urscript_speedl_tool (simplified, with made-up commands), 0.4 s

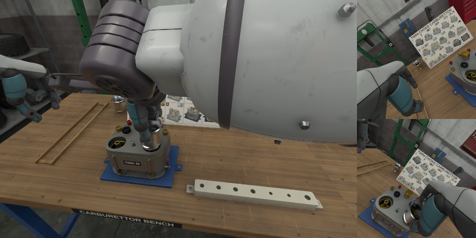R -75 270 326, 0 100 4, 6 -4 100, 27, tips 22 25 153, 24 88 154, 9 56 79. L -369 241 383, 0 100 1, -19 1 -98, 23, tips 22 -28 153, 22 -89 155, 9 -54 92. Camera 1284, -1 59 81, 100 1 0

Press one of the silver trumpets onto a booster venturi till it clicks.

right: speedl(in_tool([-0.001, -0.002, 0.016, 0.00, 0.00, 0.00]), a=5)
right: rq_move(231)
right: set_thumb([0.000, 0.000, 0.000])
right: set_index([0.000, 0.000, 0.000])
right: set_middle([0.000, 0.000, 0.000])
left: speedl(in_tool([0.000, 0.000, 0.000, 0.00, 0.00, 0.00]), a=5)
left: rq_move(205)
left: set_thumb([0.000, 0.000, 0.000])
left: set_index([0.000, 0.000, 0.000])
left: set_middle([0.000, 0.000, 0.000])
